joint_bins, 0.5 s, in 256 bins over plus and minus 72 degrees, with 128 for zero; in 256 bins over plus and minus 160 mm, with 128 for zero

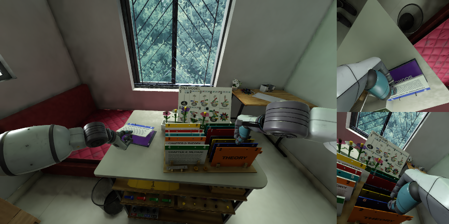R joints 140 76 -111 136 48 -76 83, 623 -328 188, 10 -2 -99, 95 -28 10, 1, tips 21 43 153, 24 73 155, 9 54 93. L joints 106 65 -92 117 -127 41 56, 772 238 78, 93 -30 -22, 27 17 95, 0, tips 21 -50 152, 25 -68 154, 9 -56 79. Torso joints 380. Base. Head 0 32. Camera 242 -1 572, 85 0 -53, 0 -100 0

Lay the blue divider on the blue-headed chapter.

127 129 128 128 127 129 128 2 128 128 128 128 128 128 128 128 128 128 128 128 128 127 128 128 0 128 128 128 128 128 128 128 128 128 128 128 128 128 128 128
